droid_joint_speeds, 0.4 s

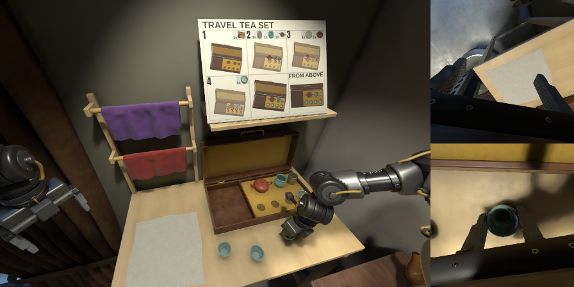R joints 83 65 -119 127 -54 -29 130, 369 -379 30, 17 4 -99, 24 -97 0, 47. L joints 127 44 -126 123 -69 17 -147, 448 318 262, 0 0 -100, 75 -66 0, 110. Torso joints 789. Base. Head -14 35. Camera 135 -22 681, 79 -20 -58, -25 -97 0

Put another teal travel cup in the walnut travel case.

[0.06, 0.02, 0.02, 0.05, -0.08, 0.03, 0.06, 0.60, 0.00, 0.00, 0.00, 0.00, 0.00, 0.00, 0.00, 0.00, 0.000, 0.000, 0.000, 0.000, 0.00, 0.00]
